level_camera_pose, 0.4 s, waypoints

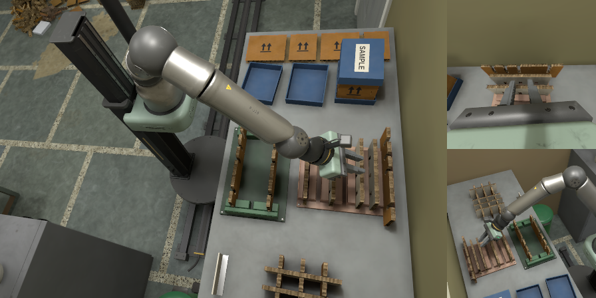R 190 800 324, 75 66 -4, -7 2 -100, 25. Camera 1797, -19 88 44, 98 21 0
R548700331575566496493502400025

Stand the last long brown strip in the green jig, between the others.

R554700327566565463449502414025
